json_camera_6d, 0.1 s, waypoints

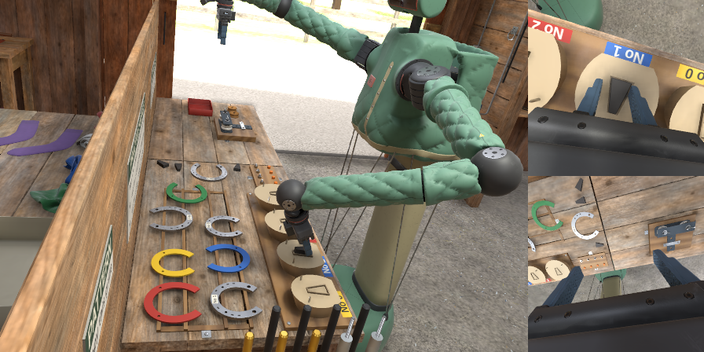R -176 -568 1737, -15 88 45, -19 -47 86, 110. L 127 213 1276, 24 77 59, 24 54 -80, 42. Base. Camera 1664, 15 -88 -44
{"right": {"position": [-0.176, -0.568, 1.737], "rotation": [-0.970, -0.041, -0.239, -0.193, -0.468, 0.862], "gripper": 0.110}, "left": {"position": [0.127, 0.213, 1.276], "rotation": [0.939, -0.338, 0.057, 0.244, 0.543, -0.803], "gripper": 0.042}, "base": [0.000, 0.000, 0.000]}

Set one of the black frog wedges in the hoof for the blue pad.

{"right": {"position": [-0.177, -0.568, 1.737], "rotation": [-0.970, -0.042, -0.239, -0.193, -0.467, 0.863], "gripper": 0.110}, "left": {"position": [0.126, 0.213, 1.277], "rotation": [0.936, -0.346, 0.055, 0.248, 0.543, -0.802], "gripper": 0.042}, "base": [0.000, -0.001, 0.000]}
